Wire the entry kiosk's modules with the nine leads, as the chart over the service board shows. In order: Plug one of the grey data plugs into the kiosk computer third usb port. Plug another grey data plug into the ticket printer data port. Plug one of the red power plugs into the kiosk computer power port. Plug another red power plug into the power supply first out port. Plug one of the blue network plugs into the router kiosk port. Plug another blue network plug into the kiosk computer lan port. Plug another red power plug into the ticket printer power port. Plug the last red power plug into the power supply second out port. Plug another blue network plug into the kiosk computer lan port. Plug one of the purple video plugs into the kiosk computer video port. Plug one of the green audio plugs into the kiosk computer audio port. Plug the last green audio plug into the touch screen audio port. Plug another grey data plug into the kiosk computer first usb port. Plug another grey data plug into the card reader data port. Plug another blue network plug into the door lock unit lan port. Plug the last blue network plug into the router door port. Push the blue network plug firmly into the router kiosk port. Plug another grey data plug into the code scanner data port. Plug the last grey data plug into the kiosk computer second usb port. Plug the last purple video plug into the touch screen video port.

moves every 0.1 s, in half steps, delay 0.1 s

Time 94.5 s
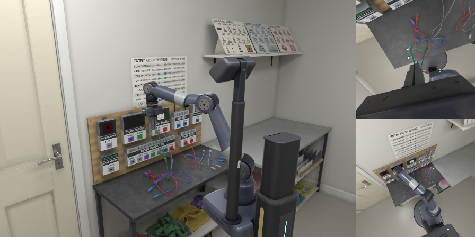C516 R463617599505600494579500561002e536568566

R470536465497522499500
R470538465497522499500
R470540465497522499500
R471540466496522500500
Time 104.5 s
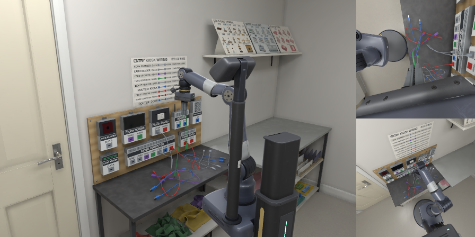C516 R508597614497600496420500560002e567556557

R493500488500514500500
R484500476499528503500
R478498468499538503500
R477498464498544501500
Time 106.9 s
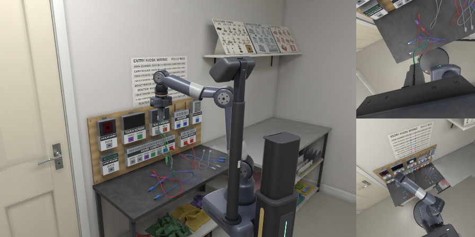C516 R475597582497600504583500555002e555558553

R491498493500518500500
R499500498500506500500
hold
R503498501
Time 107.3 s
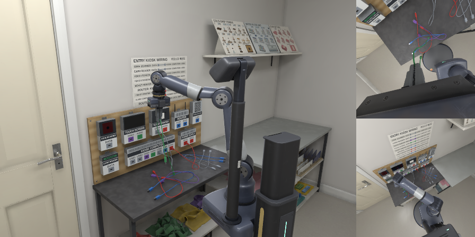C516 R474597581498600504588500548002e553559553

hold
hold
hold
hold
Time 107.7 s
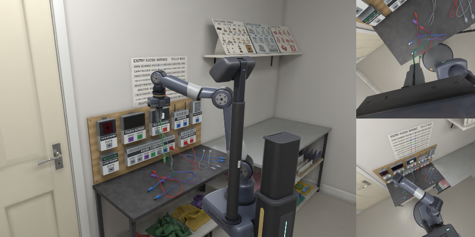C516 R473597581497600504588500548002e553559553

hold
hold
hold
hold
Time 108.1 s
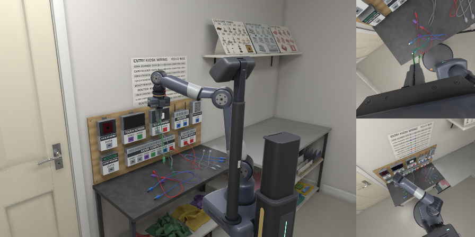C516 R473597581497600504588500548002e553559553

hold
hold
hold
hold
hold
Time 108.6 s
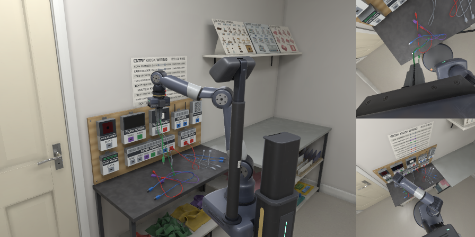C516 R473597581497600504588500548002e553559553

R508500519503490501500
R514500540503476501500
R518502555503466503500
R521502563503460503500
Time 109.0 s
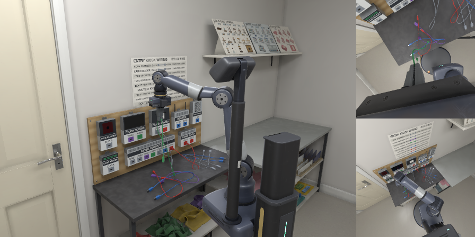C516 R475597588496600505579500561002e555559555

R522502564503458503500
R519502563505458502500
R515500559505456502500
R512498556503456503500
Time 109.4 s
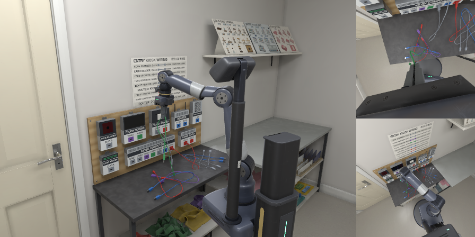C516 R479598602492600505555500583002e556559558

R508496553503456503500
R508494551503456503500
R506496547502458504500
R507496545502458504500
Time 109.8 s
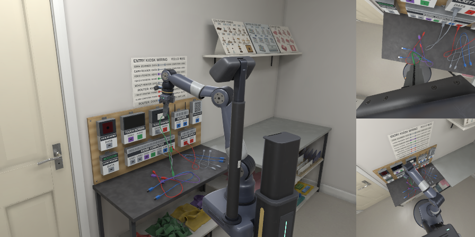C516 R481597613488599503525500597002e554560563

R508496542501462502500
R507496532501470502500
R504498520501482502500
R502498506
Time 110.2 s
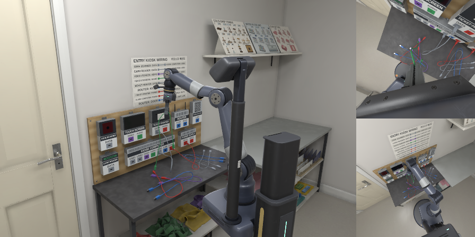C516 R482597620486599500503500600002e553561567

hold
hold
hold
hold
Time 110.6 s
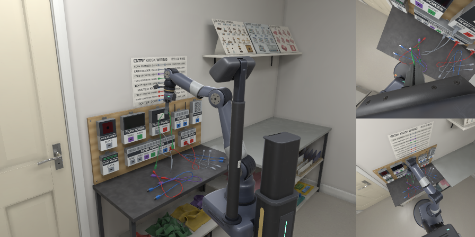C516 R481597620486599501503500600002e552561567

hold
hold
hold
hold
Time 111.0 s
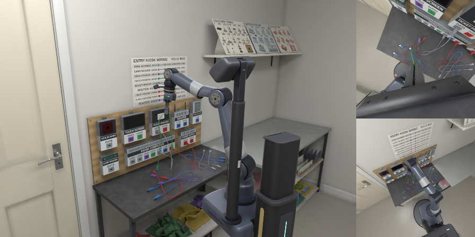C516 R481597620486599501503500600002e552561567

hold
hold
hold
hold
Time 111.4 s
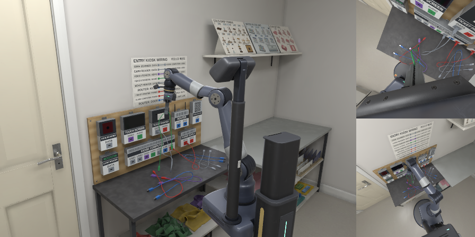C516 R481597620486599501503500600002e552561567

hold
hold
hold
hold
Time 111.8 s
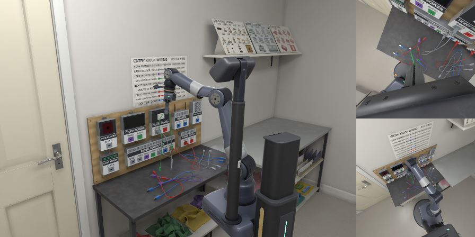C516 R481597620486599501503500600002e552561567

hold
hold
hold
hold
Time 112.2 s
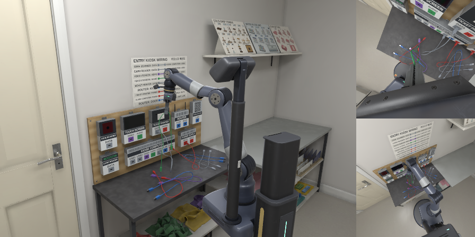C516 R481597620486599501503500600002e552561567

hold
R484500492502510504500
R463502483500520506500
R441506472500532511500
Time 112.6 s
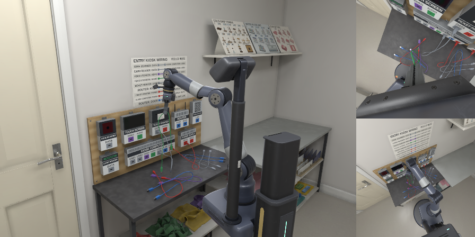C516 R477597618484599502510500599002e551562567

R426508467502540514500
R420508463504544516500
R421508465504544516500
R424510468504544516500
